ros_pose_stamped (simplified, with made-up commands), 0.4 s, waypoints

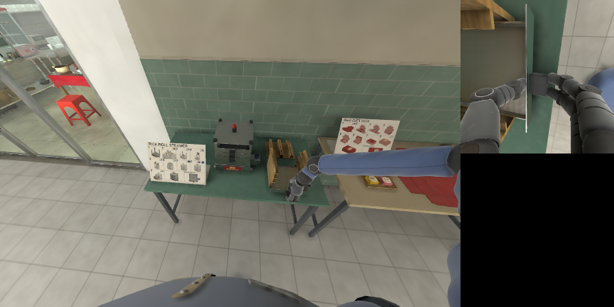R 702 -342 52, 20 0 -98, -98 2 -20, 35, tips 0 -29 176, 15 28 178, -15 28 178. Base. Camera 139 0 974, 70 7 -72, 10 -100 0
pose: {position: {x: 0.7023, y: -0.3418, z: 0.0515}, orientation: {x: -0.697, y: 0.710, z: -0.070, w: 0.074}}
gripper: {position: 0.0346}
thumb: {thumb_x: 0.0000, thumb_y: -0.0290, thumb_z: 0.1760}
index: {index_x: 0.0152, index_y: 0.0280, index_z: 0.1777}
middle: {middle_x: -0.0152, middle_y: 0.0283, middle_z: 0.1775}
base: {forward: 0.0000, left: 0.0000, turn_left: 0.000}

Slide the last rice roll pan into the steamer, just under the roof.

pose: {position: {x: 0.5388, y: -0.3408, z: 0.0568}, orientation: {x: -0.697, y: 0.709, z: -0.071, w: 0.077}}
gripper: {position: 0.0199}
thumb: {thumb_x: 0.0000, thumb_y: 0.0012, thumb_z: 0.1632}
index: {index_x: 0.0152, index_y: 0.0060, index_z: 0.1701}
middle: {middle_x: -0.0152, middle_y: 0.0048, middle_z: 0.1699}
base: {forward: 0.0000, left: 0.0000, turn_left: 0.001}
